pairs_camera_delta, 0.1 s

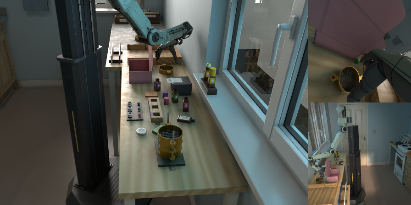R 88 -299 1949, 3 80 59, -95 -17 27, 115, tips 19 -13 148, 27 125 149, 5 126 150, -16 126 145. Base. Camera 770, 2 -88 -48

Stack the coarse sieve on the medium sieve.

position x=-1 y=+11 z=+6 rotation rx=+0.0 ry=+0.1 rz=+0.0 thumb thumb_x=+0 thumb_y=+0 thumb_z=+0 index index_x=+0 index_y=+0 index_z=+0 middle middle_x=+0 middle_y=+0 middle_z=+0 ring ring_x=+0 ring_y=-1 ring_z=+0 | base forward=+0 left=+0 turn_left=+0.0
